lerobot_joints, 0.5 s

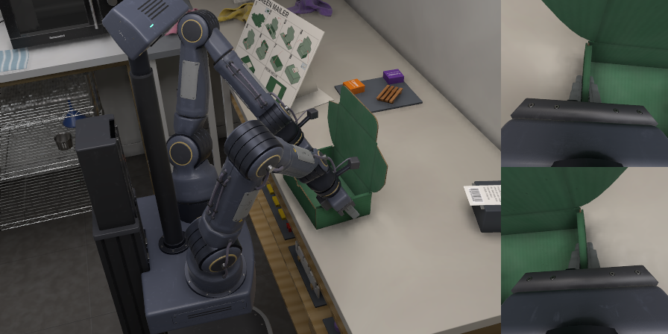R joints -11 17 14 127 -73 31 74, 439 -109 24, 54 5 -84, 11 -99 0, 9. L joints -29 15 0 131 -73 36 92, 413 119 26, 55 6 -83, 11 -99 0, 9. Torso joints 433. Base. Camera -17 -1250 1109, 13 79 -60, 97 -22 -7
{"right_j1.pos": -11.3, "right_j2.pos": 17.0, "right_j3.pos": 13.5, "right_j4.pos": 126.6, "right_j5.pos": -72.6, "right_j6.pos": 31.0, "right_j7.pos": 74.3, "right_grip.pos": 8, "left_j1.pos": -28.9, "left_j2.pos": 15.1, "left_j3.pos": -0.2, "left_j4.pos": 130.6, "left_j5.pos": -73.4, "left_j6.pos": 36.0, "left_j7.pos": 91.7, "left_grip.pos": 8, "t1.pos": 433.0, "forward.pos": 0.0, "left.pos": 0.0, "turn_left.pos": 0.0}

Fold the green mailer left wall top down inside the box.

{"right_j1.pos": -11.0, "right_j2.pos": 17.4, "right_j3.pos": 13.6, "right_j4.pos": 126.4, "right_j5.pos": -71.9, "right_j6.pos": 30.9, "right_j7.pos": 73.7, "right_grip.pos": 0, "left_j1.pos": -27.9, "left_j2.pos": 15.9, "left_j3.pos": -0.1, "left_j4.pos": 129.9, "left_j5.pos": -71.4, "left_j6.pos": 35.1, "left_j7.pos": 88.9, "left_grip.pos": 4, "t1.pos": 431.6, "forward.pos": 0.1, "left.pos": -0.1, "turn_left.pos": 0.0}
